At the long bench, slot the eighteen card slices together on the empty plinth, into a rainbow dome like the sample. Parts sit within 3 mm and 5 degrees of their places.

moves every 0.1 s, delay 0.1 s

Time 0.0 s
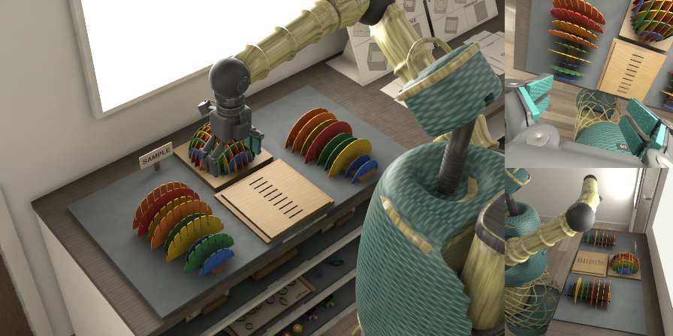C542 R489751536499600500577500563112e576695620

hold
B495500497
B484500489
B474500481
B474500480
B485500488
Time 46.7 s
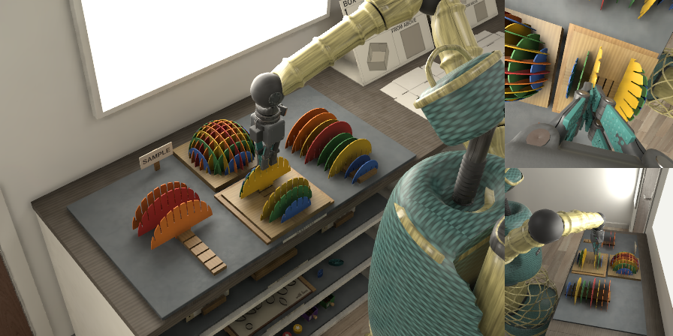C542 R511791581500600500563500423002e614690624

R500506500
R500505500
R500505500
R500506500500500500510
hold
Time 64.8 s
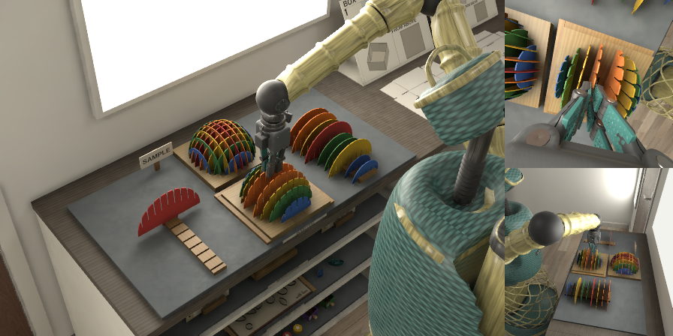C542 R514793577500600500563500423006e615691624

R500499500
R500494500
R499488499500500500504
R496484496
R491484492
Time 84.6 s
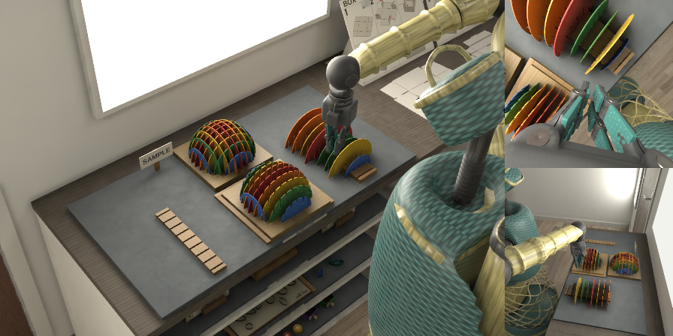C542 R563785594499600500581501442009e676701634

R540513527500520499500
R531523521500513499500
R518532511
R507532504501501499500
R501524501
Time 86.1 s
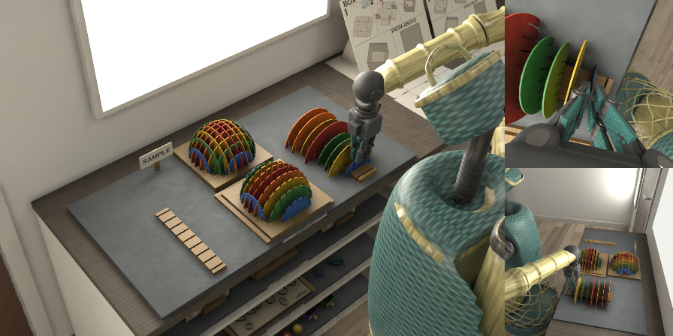C542 R579806605500600500563500423003e689714637

hold
hold
R499495500
R499487500
R500473499
R499461499
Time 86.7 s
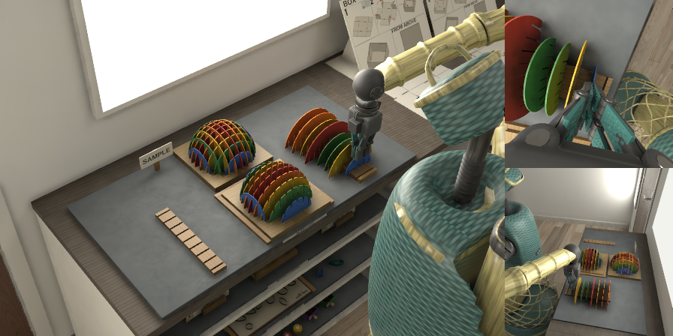C542 R579802605500600500563500423002e690713636

R496455499500498500500
R491457497500494500500
R482469493500485500500
R474482489500475499500
R470493488500470499500e465495508
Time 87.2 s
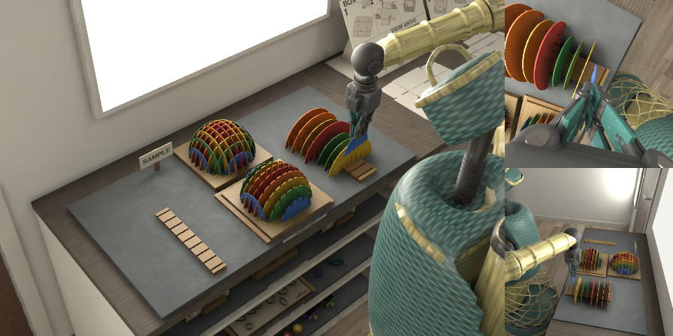C542 R573782603500600500575501434002e690705632

R470498488500470500500
R473500488499470501500
R473500489499470501500
R473501489500470501500
R473501489500470500500
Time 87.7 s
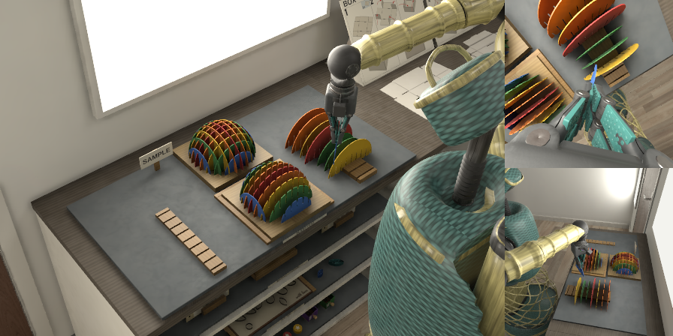C542 R557781596500600500600500490002e668703637

R474500488500470500500
R473500488500470501500
R472500488500470501500
R471500488500470500500
R471500488500473500500
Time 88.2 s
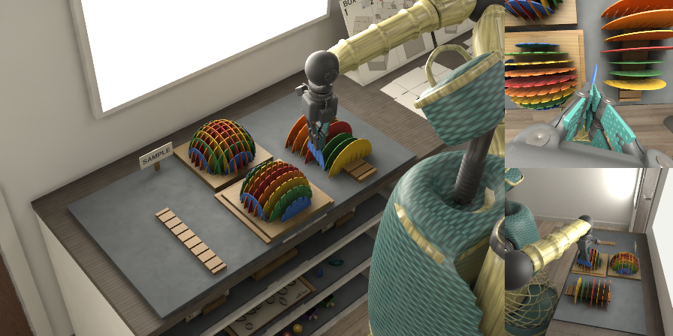C542 R543781590500600501592500540002e653704639

R473500489499478500500
R482503492499487501500
R491506496500495501500
R497509498
R499510499
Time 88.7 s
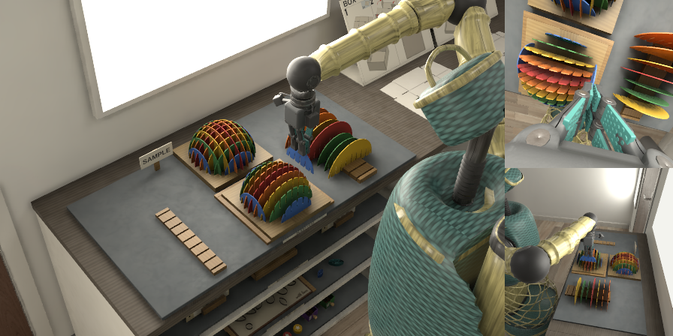C542 R533783586500600500577500564002e639707639

R500507500
hold
hold
hold
R500502500
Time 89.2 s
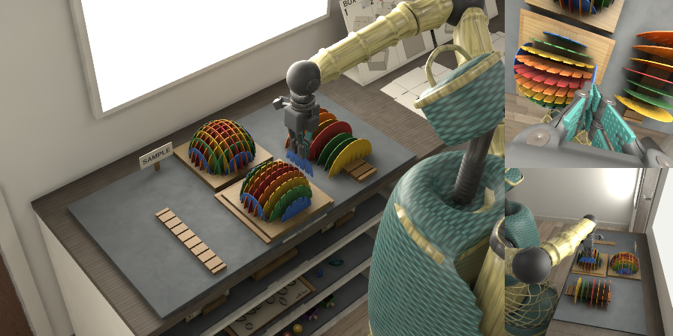C542 R533785586500600500577500563002e639707640

R500505501
R500507501
R499509500
R500511499
R500513499
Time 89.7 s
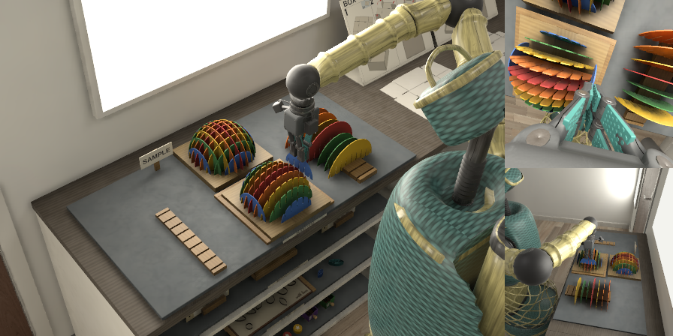C542 R533789586500600500577500563002e638709640

R500514500
R500514500
R500511499
R500507499
hold
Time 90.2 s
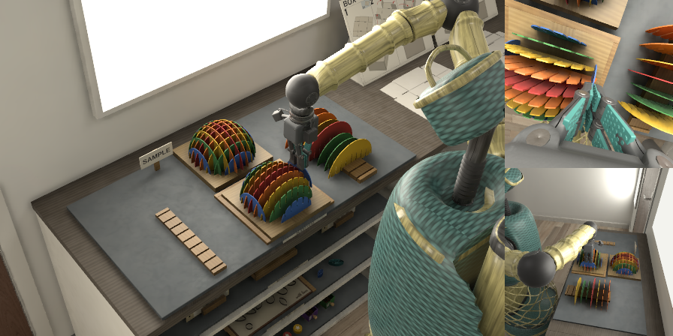C542 R533796586500600500577500563002e637711641

R500501500
hold
hold
R500500500500500500510
hold
R500499500
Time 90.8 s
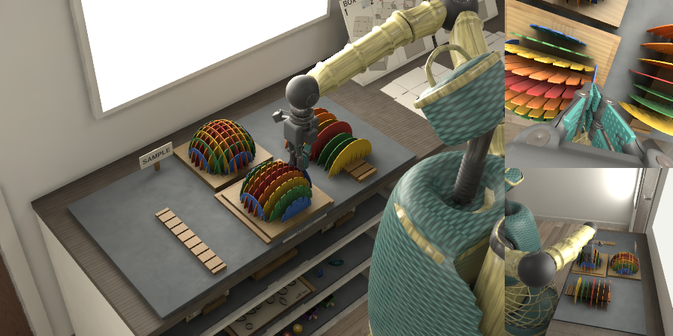C542 R533796587500600500577500563014e637712642

R499495499
R500490500
R505491504
R510494508500503500500
R517497514500513500500
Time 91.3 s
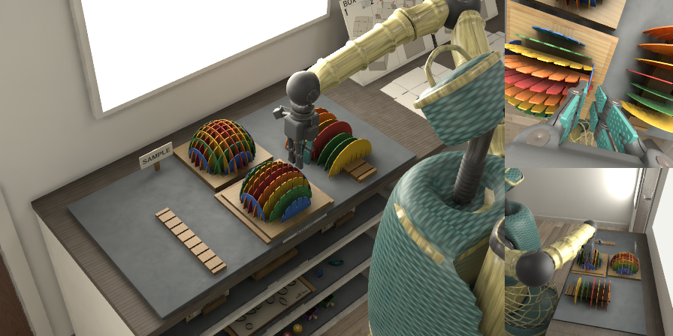C542 R535793588500600500578500563016e640711641

R521498518500523500500e529500502
R522499518500528500494
R521500517500529500500
R519500516500530500500
R518500515500530499500
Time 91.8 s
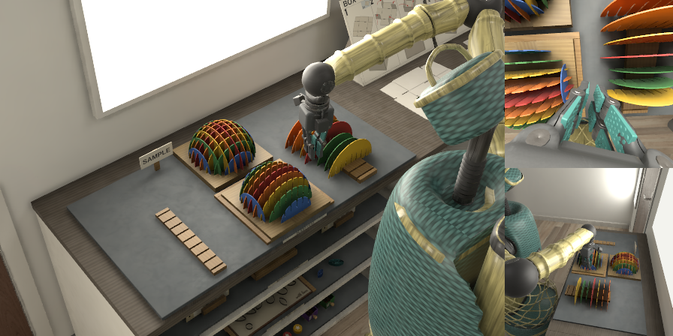C542 R545792596499600500596501528010e653710642

R518500515500530499500
R518500515501530499500
R519499515501530499500
R519499515500530500500
R519499516500530500500
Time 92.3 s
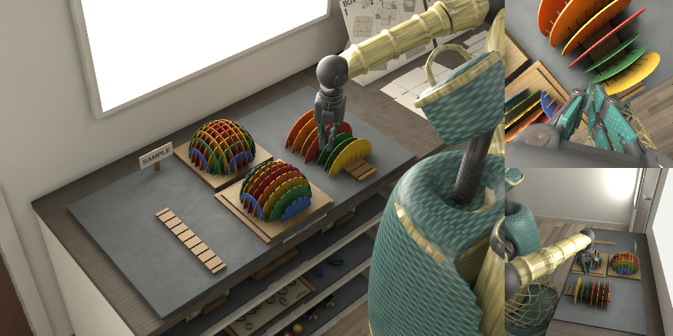C542 R555792604500600500596500472010e666708639

R520500517500530499500e525502496
R520500518500529499500e526504496
R521500518501526500500e526504495
R517500514501516500500
R512502509500506500500
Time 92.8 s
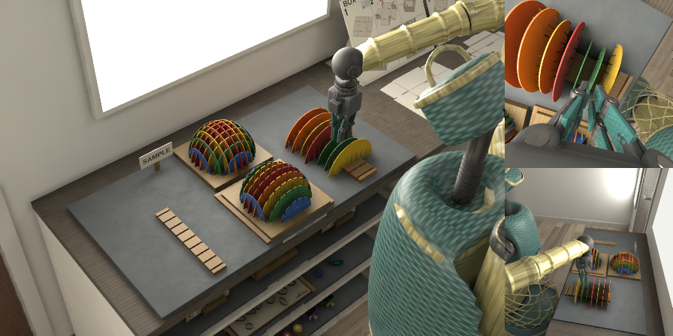C542 R566792614500600500568500426010e681709637

R505506505500502499500
R502509502
R500507499
hold
hold
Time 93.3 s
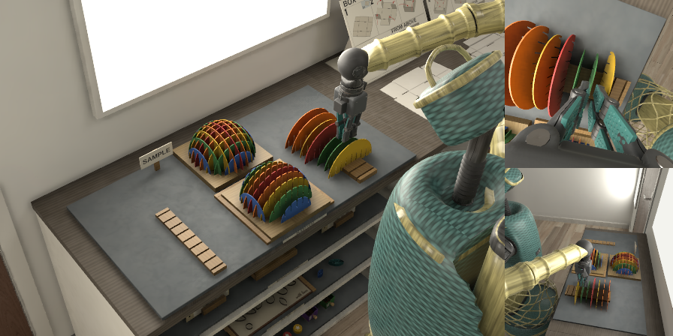C542 R569795616500600500563500422010e684711637

hold
R500505500
R500510500
R500512500
R500511500500499500490
